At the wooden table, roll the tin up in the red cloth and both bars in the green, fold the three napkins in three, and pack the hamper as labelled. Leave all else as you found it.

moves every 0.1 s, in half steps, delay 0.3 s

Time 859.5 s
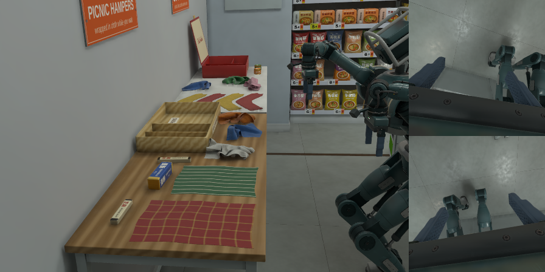C519 R615633753499600500504500600110e653590818 L645646610499600500504500600110e714599582

hold
R500496500 L500496500
R500484500e500484500 L500484500e500484500
R500468500e500468500 L500468500e500466500
R500454500e500456500 L500456500e500456500
R500448500e502454499 L500448500e499456498
R500448500e502454499 L500446500e499456498
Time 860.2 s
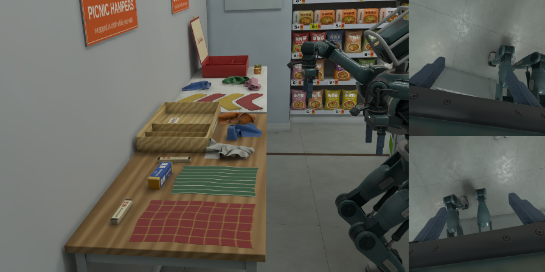C519 R615629753499600500504500600110e653587818 L645642610499600500504500600110e714595583

R500454500e500456500 L500454500e500456500
R500458500e500456500 L500458500e500456500
R500458500e500456500 L500458500e500456500
R500458500e500456500 L500458500e500456500
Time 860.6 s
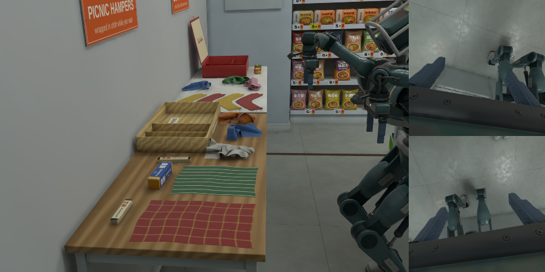C519 R615619753499600500504500600110e653577818 L645632611499600500504500600110e714586582

R500456500e500458500 L500458500e500456500
R500460500e500458500 L500460500e500458500
R500468500e498462501 L500468500e500460500
R500484500e500474503 L500482500e500472500
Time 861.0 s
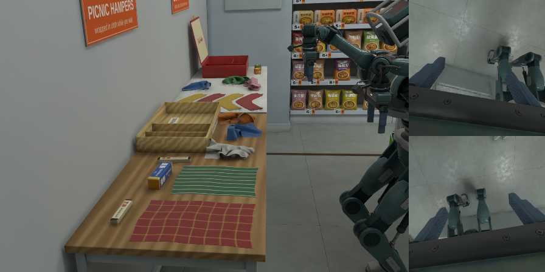C519 R615610753499600500504500600110e653568818 L645623611499600500504500600110e714577582

hold
hold
L500500500
hold
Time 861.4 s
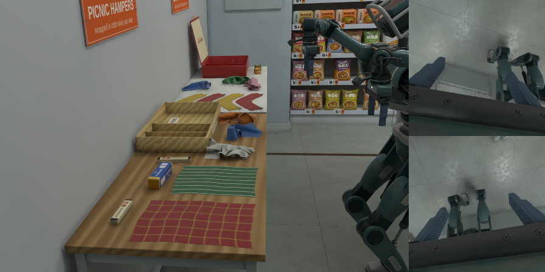C519 R615606753499600500504500600110e653562818 L645619610500600500504500600110e714571582

hold
B500501500
B502502500
B504505500
B505507499
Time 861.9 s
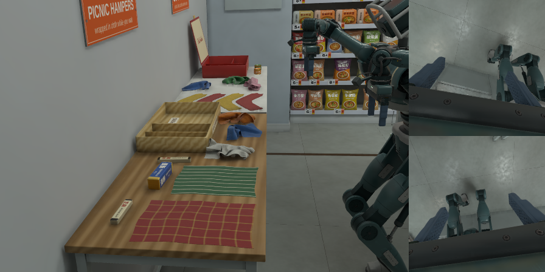C519 R615606753499600500504500600110e653563818 L645619610499600500504500600110e714571582

B506510499
B508512499
B510514499
B512516499
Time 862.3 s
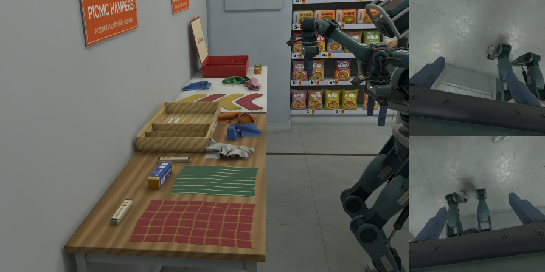C519 R614606751499600500504500600110e651563816 L643619608499600500504500600110e712571580

B513518499
B514521498
B515522498
B517524498
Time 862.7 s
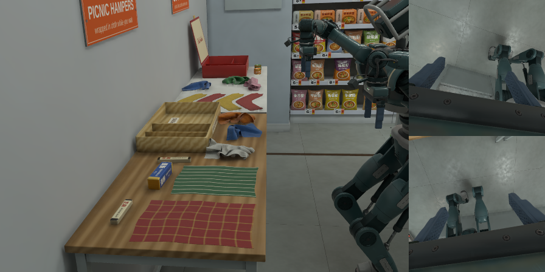C519 R609606745499600500504500600110e647563809 L638619603499600500504500600110e707571573

B519526498
B520528498
B521530497
B522532497
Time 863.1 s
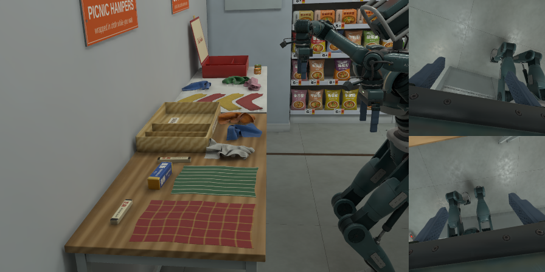C519 R602605737499600500505500600110e640563800 L631619594499600500505500600110e699571564

B523533497
B524534498
B525536497
B525537497
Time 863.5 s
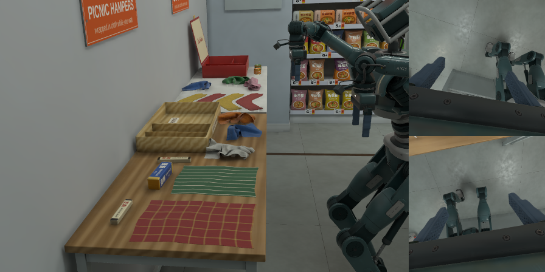C519 R593605725499600500506500600110e631563788 L620619582499600500506500600110e688571551

B526538497
B527538497
B528539497
B528540497
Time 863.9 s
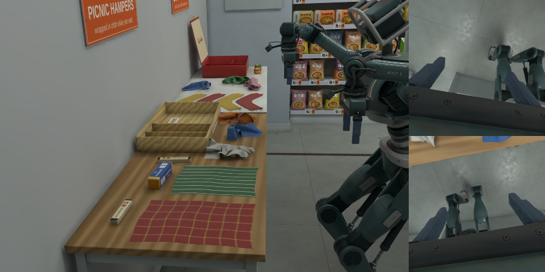C519 R582605711499600500506500600110e620563773 L608619568499600500507500600110e675571536

B529542497
B529542496
B530542496
B529542497
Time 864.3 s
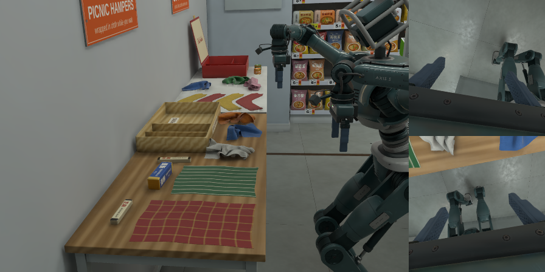C519 R570606696499600500507500600110e608563758 L594619553499600500507500600110e661571520

B529541497
B529542497
B530542496
B529541497
